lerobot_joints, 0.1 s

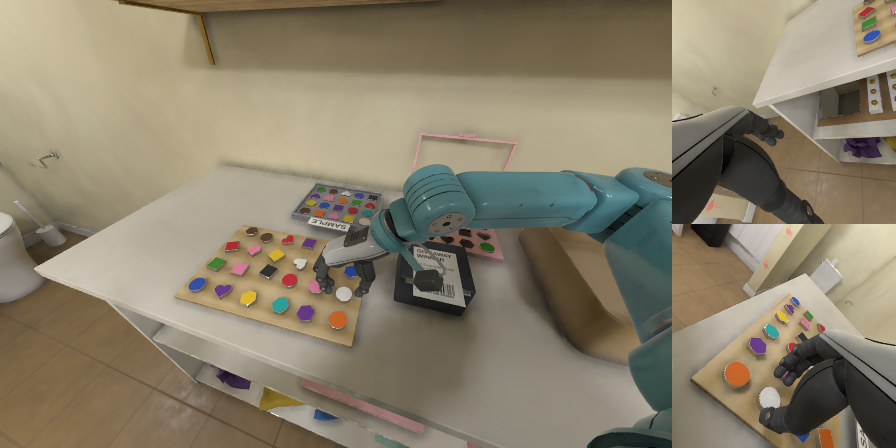R joints 104 65 -83 138 77 -59 27, 437 -150 40, 2 1 -100, 63 78 2, 39, tips 15 20 124, 24 73 125, 6 74 125. L joints 54 112 -31 141 81 -55 48, 418 363 84, 0 0 -100, -100 0 0, 96, tips 15 12 123, 21 -106 124, 4 -106 125. Torso joints 157. Base. Head -24 38. Camera 216 -35 381, 72 -32 -62, -41 -91 0
{"right_j1.pos": 104.3, "right_j2.pos": 64.6, "right_j3.pos": -83.4, "right_j4.pos": 138.0, "right_j5.pos": 77.1, "right_j6.pos": -59.1, "right_j7.pos": 26.5, "right_grip.pos": 40, "right_thumb_x.pos": 15.1, "right_thumb_y.pos": 19.7, "right_thumb_z.pos": 124.5, "right_index_x.pos": 24.3, "right_index_y.pos": 73.2, "right_index_z.pos": 125.3, "right_middle_x.pos": 6.4, "right_middle_y.pos": 73.9, "right_middle_z.pos": 125.4, "left_j1.pos": 54.2, "left_j2.pos": 111.9, "left_j3.pos": -30.8, "left_j4.pos": 141.3, "left_j5.pos": 81.2, "left_j6.pos": -54.7, "left_j7.pos": 47.9, "left_grip.pos": 100, "left_thumb_x.pos": 15.1, "left_thumb_y.pos": 11.9, "left_thumb_z.pos": 123.1, "left_index_x.pos": 21.2, "left_index_y.pos": -105.6, "left_index_z.pos": 124.3, "left_middle_x.pos": 4.1, "left_middle_y.pos": -106.2, "left_middle_z.pos": 125.3, "t1.pos": 157.2, "forward.pos": 0.0, "left.pos": 0.0, "turn_left.pos": 0.0, "pan.pos": -24.1, "tilt.pos": 38.1}

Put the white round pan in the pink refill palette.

{"right_j1.pos": 104.3, "right_j2.pos": 64.2, "right_j3.pos": -85.9, "right_j4.pos": 137.6, "right_j5.pos": 75.0, "right_j6.pos": -57.5, "right_j7.pos": 27.0, "right_grip.pos": 41, "right_thumb_x.pos": 15.2, "right_thumb_y.pos": 19.3, "right_thumb_z.pos": 124.5, "right_index_x.pos": 24.3, "right_index_y.pos": 73.3, "right_index_z.pos": 125.3, "right_middle_x.pos": 6.3, "right_middle_y.pos": 74.0, "right_middle_z.pos": 125.4, "left_j1.pos": 54.1, "left_j2.pos": 111.8, "left_j3.pos": -30.9, "left_j4.pos": 141.3, "left_j5.pos": 81.1, "left_j6.pos": -54.6, "left_j7.pos": 47.9, "left_grip.pos": 100, "left_thumb_x.pos": 15.1, "left_thumb_y.pos": 11.9, "left_thumb_z.pos": 123.1, "left_index_x.pos": 21.2, "left_index_y.pos": -105.6, "left_index_z.pos": 124.3, "left_middle_x.pos": 4.1, "left_middle_y.pos": -106.2, "left_middle_z.pos": 125.3, "t1.pos": 157.8, "forward.pos": 0.0, "left.pos": 0.1, "turn_left.pos": 0.0, "pan.pos": -23.9, "tilt.pos": 38.0}
